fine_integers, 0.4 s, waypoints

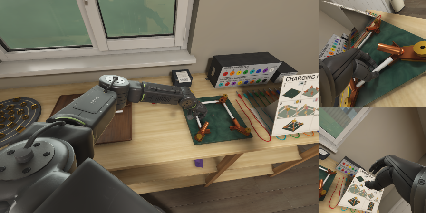R 511 -289 371, 58 27 -76, 69 32 64, 28, tips 13 19 105, 20 59 105, 5 60 105, -8 34 55, -18 33 50. L 609 109 39, 8 6 -100, -68 73 -1, 7, tips 13 -28 104, 20 -48 105, 5 -49 105, -8 -35 48, -18 -34 44. Base. Head 32 48. Camera 120 41 630, 57 36 -74, 53 -85 0
51116,-28927,37117,14280,22316,8176,2815,1292,1893,10484,1978,5937,10527,509,5999,10532,-824,3401,5545,-1813,3282,4967,60885,10873,3927,-11100,28378,406,729,1253,-2841,10391,1981,-4792,10526,524,-4868,10537,-816,-3540,4810,-1819,-3411,4358,0,0,0,5596,8373

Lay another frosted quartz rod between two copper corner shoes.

51121,-28914,37115,14269,22310,8177,2815,1302,1897,10487,1974,5885,10524,507,6004,10528,-828,3403,5490,-1799,3289,4969,60842,10828,3656,-11089,28372,412,0,1303,-3396,10243,1942,-4483,10454,512,-4640,10346,-825,-3465,4879,-1795,-3414,4356,-1,1,0,5590,8373
